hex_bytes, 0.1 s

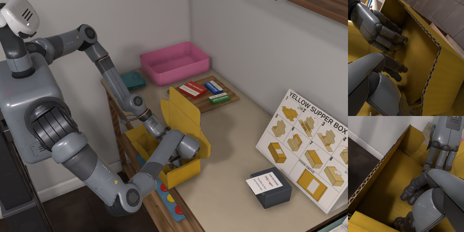R -57 1103 1077, 1 100 -2, -44 2 90, 34, tips 17 22 123, 26 71 125, 6 73 125, -15 73 121. L -123 1085 1238, 25 92 30, -63 -8 77, 84, tips 17 1 124, 29 -104 124, 6 -94 125, -17 -92 122. Base. Camera 1123, -4 61 79, 100 6 0

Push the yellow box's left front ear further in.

8008008008008008009A080080080080080080080080080080080080080984179A85D88C7B859C7FD7A77FD7F98448048008387FB80482E7F5800800800
